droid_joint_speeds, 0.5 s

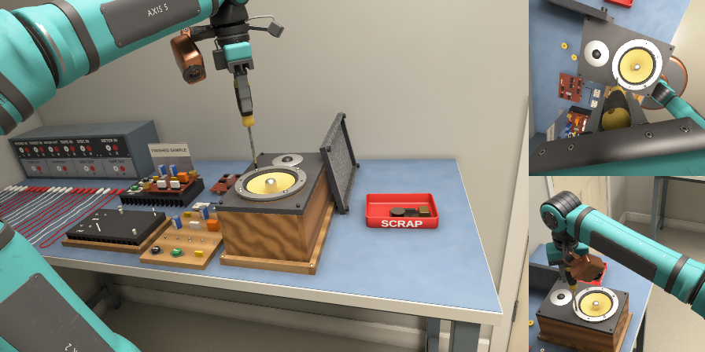R joints 16 -18 99 0 99 -136, 444 -107 308, 1 0 -100, -86 -50 -1, 33. Camera -232 -413 476, 84 36 -42, 33 -93 -15

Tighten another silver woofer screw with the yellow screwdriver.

[-0.01, 0.00, 0.00, -0.01, 0.00, 0.41, 0.79]
